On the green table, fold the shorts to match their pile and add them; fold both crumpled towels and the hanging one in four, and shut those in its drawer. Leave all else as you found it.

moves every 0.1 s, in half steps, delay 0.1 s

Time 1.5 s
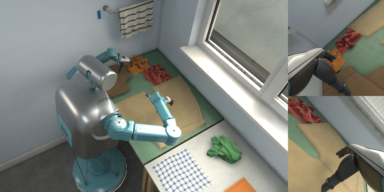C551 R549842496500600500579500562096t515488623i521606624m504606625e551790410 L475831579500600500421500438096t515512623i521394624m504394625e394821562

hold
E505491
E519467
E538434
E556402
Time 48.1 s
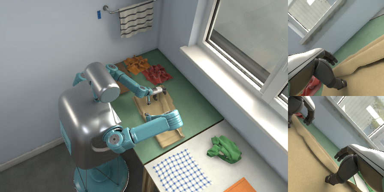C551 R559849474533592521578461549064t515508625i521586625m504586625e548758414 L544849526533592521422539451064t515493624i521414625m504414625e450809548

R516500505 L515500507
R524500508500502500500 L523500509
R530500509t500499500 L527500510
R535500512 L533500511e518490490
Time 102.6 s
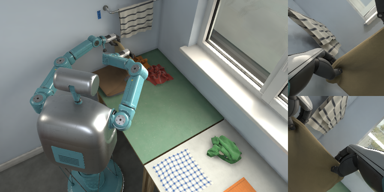C551 R483793564540585533566448555003t513539623i521557624m503556626e501747488 L457793605536585537439552440004t520458623i523439626m504439625e376771520

R483532488 L481532488
R483532489 L483532489
R483532489e489510507 L483532489
R483532488 L483532488
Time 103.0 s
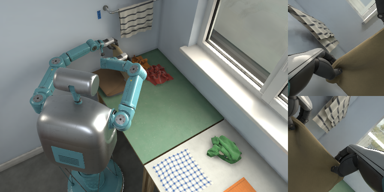C551 R480800562540585533566448555003t513539623i521557624m503556626e499750490 L453800603537585537440552440004t520458623i523439626m504439625e369773521

R483530488 L481532488
R483530488 L481532488
R481530488 L481530488
R478528486500498500500 L479528488
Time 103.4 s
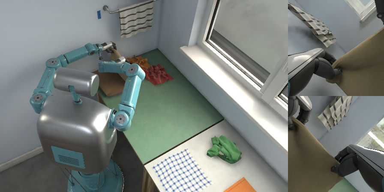C551 R476807560540585533566448555003t513539623i521557624m503556626e497754491 L449807600537585537440552440004t520458623i523439626m504439625e362776521

R478528486 L478528486
R480526486 L480526486
R478528485 L478526486
R478526485500498500500e485510506 L478524486
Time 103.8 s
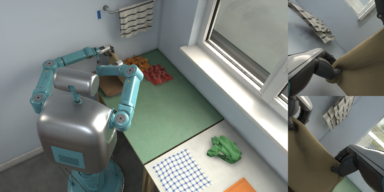C551 R472812557540585534565448555003t513539623i521557624m503556626e495756492 L445812598537585537440552440004t520458623i523439626m504439625e357779520

R480522486e486504503 L478522486
R483516489 L483518489
R488512492 L488512492
R495508495 L493506495
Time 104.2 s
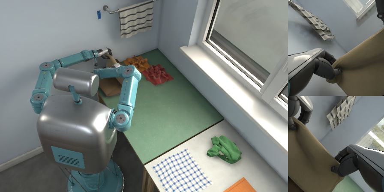C551 R468816554539585534565448556003t513539623i521557624m503556626e491759493 L441816595537585537440552440004t520458623i523439626m504439625e351784519

R498502498500498500500
hold
hold
hold
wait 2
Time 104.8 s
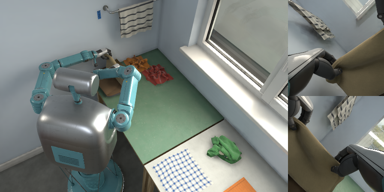C551 R467817554539585534564448556003t513539623i521557624m503556626e491759493 L441817595537585537439552440004t520458623i523439626m504439625e351784519

R495506497 L495506497
R490512494 L490512494
R483518489 L484520491
R480524486500498500500e491526506 L479524488
R478528485e495540507 L476528485
